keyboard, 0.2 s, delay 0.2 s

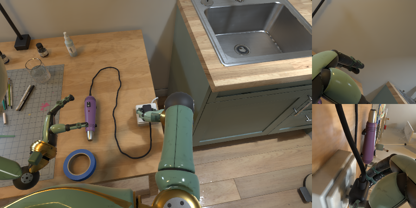R -19 711 425, -21 63 75, -98 -12 -17, 29, tips 9 19 104, 16 60 105, 2 62 105. L -214 499 296, 82 2 57, 56 12 -82, 81, tips 13 10 103, 18 -89 104, 3 -89 105. Camera 1517, 2 84 54, 100 -2 0

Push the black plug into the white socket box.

R> f4 j1 x15 L> s1
